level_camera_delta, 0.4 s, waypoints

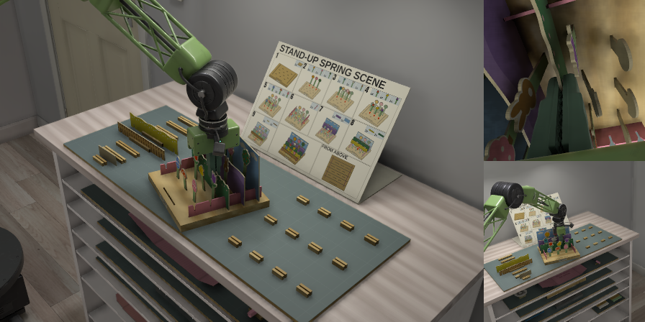R -57 739 1095, 0 100 0, -90 0 -44, 2. Base. Camera 806, 1 53 85, 100 -1 0

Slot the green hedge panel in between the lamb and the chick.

R500501500500500500498 B500500500
